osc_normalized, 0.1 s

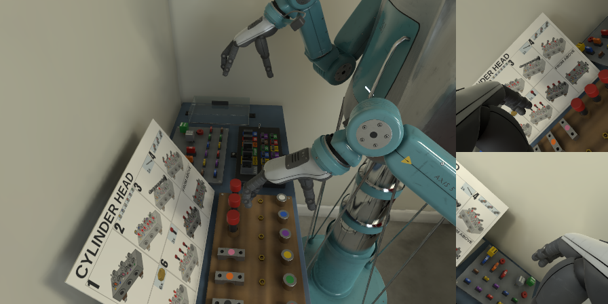R 405 -67 334, 0 0 -100, 100 0 0, 96, tips 15 -12 123, 21 106 124, 4 106 125. L 305 275 232, 0 0 -100, -100 0 0, 96, tips 15 12 123, 21 -106 124, 4 -106 125. Base. Camera 351 634 647, 12 -76 -64, -99 -15 0

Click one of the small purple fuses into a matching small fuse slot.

[0.000, 0.000, 0.000, 0.000, 0.000, 0.000, -1.00, 0.000, 0.000, 0.000, 0.000, 0.000, 0.000, 0.000, 0.000, 0.000, 0.000, 0.000, 0.000, 0.000, 0.000, 0.000, -1.00, 0.000, 0.000, 0.000, 0.000, 0.000, 0.000, 0.000, 0.000, 0.000, 0.031, 0.112, 0.031]
